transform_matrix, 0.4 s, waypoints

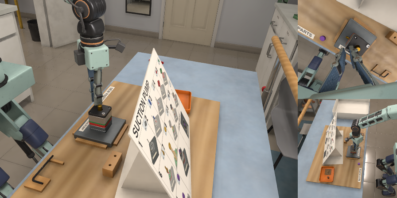R 456 17 133, 1 1 -100, 74 -67 0, 14. Base. Camera 778 -587 569, -20 82 -54, 96 27 6
matrix: 0.671 0.742 0.006 0.456 0.742 -0.671 0.007 0.017 0.009 0.000 -1.000 0.133; gripper: 0.014
base: 0.000 0.000 0.000

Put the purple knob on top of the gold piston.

matrix: 0.222 0.975 0.003 0.447 0.975 -0.222 0.011 0.039 0.011 0.000 -1.000 0.157
